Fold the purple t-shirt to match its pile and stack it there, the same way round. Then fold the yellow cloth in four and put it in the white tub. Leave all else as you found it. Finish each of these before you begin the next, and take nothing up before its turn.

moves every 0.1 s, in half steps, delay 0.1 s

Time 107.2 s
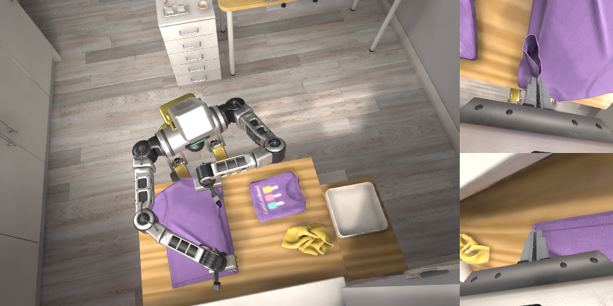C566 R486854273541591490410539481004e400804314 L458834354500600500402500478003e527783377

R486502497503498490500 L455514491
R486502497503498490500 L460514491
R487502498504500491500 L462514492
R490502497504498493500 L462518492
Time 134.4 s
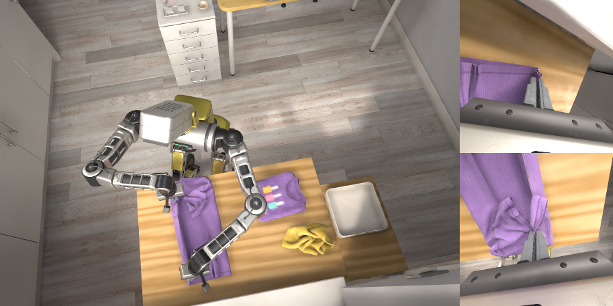C566 R426840348499600500402499481003e355788359 L440853264464589473411458481004e512806329

R539506508499510498500 L513502503498500509500
R537508509499510498500 L513502503500500508500
R536512509500508500500 L513504503501500510500
R536516509500508500500 L513506503499500511500
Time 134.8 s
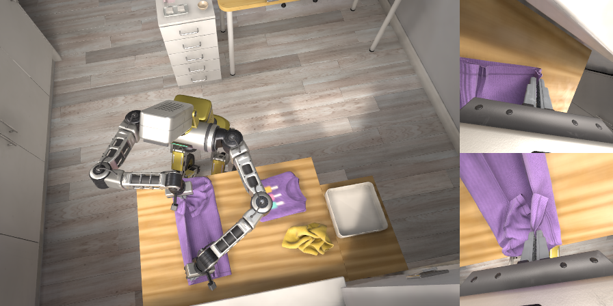C566 R434842350500600500401500488003e362788357 L443854265458586472415452481004e518807331

R536520509500508500500 L513508503498500509500
R529520509500508500500 L511508503498500509500
R526522505500508500500 L509508502499500511500
R522522504500508500500 L509508502501500510500
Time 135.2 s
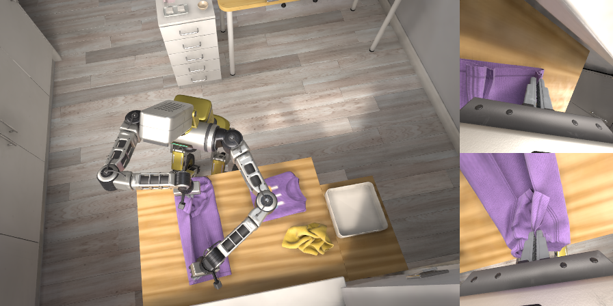C566 R440845352499600500400499494003e369789355 L446855265452583471418446481004e522810333

R516522504500508500500 L506508500500500508500
R514522505499508498500 L504508501498500507500
R511522503499506498500 L504510501498500509500
R509520504500506500500 L502508501500500508500
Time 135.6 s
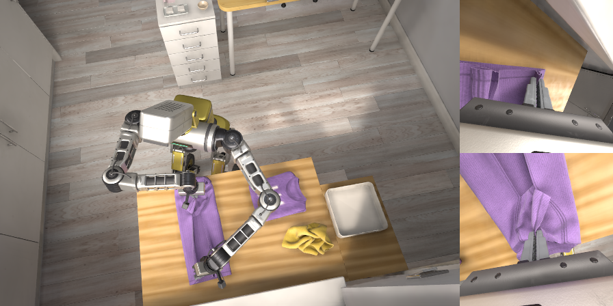C566 R444850353500600500400500500003e372791354 L447857265447580470421441482004e525812335

R509518502500506500500 L502506499500500506500
R506518500500504500500 L502506499499500504500
R504516501500504500500 L502506499499500504500
R502514501500504500500 L501506502499500504500
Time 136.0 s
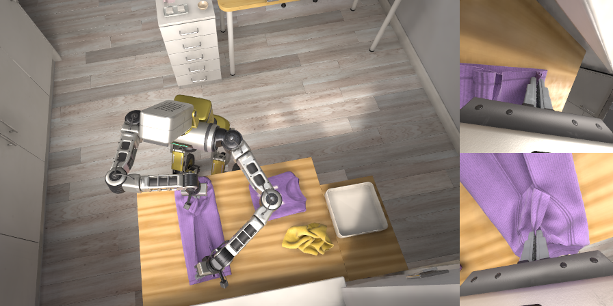C566 R445855353499600500400499503003e374793353 L447859265444577470424437482004e526814336

R502512499500504500500 L501506502501500504500
R502510499 L500504500501500504500
R500508500500502500500 L499504498
hold
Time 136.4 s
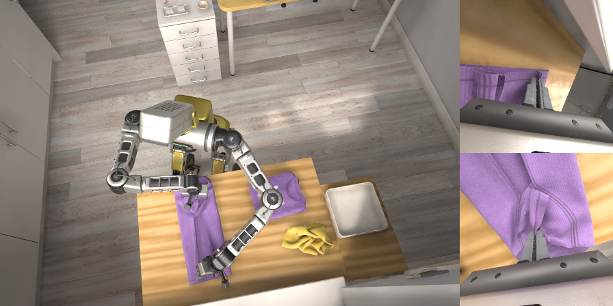C566 R446857354499600500400499506003e374794353 L447860266441575470426435482004e527815337

L500500500
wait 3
R500500500500500500504
hold
R500498500500500500508 L500500500500500500506
